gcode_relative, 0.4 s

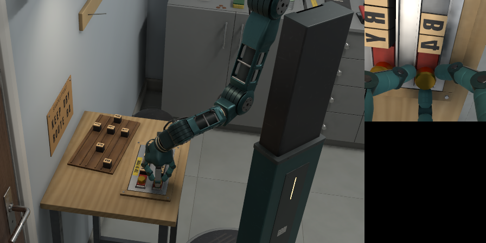R 106 367 40, 0 0 -100, -92 -38 0, 27, tips 0 -22 152, 20 11 152, -18 11 152. Base. Camera -946 1174 1239, 62 -53 -58, -61 -79 7

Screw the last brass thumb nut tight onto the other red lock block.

G91 G1 X0.5 Y0.3 Z-0.7 A0.2 B-0.2 C25.7 S6.8
M100 (thumb) 0.0 8.8 -3.0
M100 (index) -11.4 -6.6 -5.6
M100 (middle) 9.7 -4.8 -6.3
